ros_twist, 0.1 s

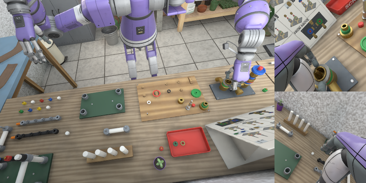R 295 -437 317, 0 0 -100, 100 0 0, 96, tips 15 -12 123, 21 106 124, 4 106 125, -13 107 122. L 455 391 67, -15 3 -99, -97 18 15, 23, tips 17 -21 107, 17 -74 108, 6 -44 68, -10 -41 60. Base. Camera 792 -78 663, -53 -1 -85, 14 99 -9

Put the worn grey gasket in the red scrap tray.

right_twist: {linear: {x: 0.000, y: 0.000, z: 0.000}, angular: {x: 0.00, y: 0.00, z: 0.00}}
right_gripper: {position: 0.096}
right_thumb: {thumb_x: 0.000, thumb_y: 0.000, thumb_z: 0.000}
right_index: {index_x: 0.000, index_y: 0.000, index_z: 0.000}
right_middle: {middle_x: 0.000, middle_y: 0.000, middle_z: 0.000}
right_ring: {ring_x: 0.000, ring_y: 0.000, ring_z: 0.000}
left_twist: {linear: {x: -0.001, y: 0.001, z: 0.007}, angular: {x: 0.05, y: 0.24, z: 0.01}}
left_gripper: {position: 0.008}
left_thumb: {thumb_x: 0.000, thumb_y: 0.000, thumb_z: 0.000}
left_index: {index_x: 0.000, index_y: 0.000, index_z: 0.000}
left_middle: {middle_x: 0.000, middle_y: 0.000, middle_z: 0.000}
left_ring: {ring_x: 0.000, ring_y: 0.000, ring_z: 0.000}
cmd_vel: {linear: {x: 0.000, y: 0.000}, angular: {z: 0.00}}
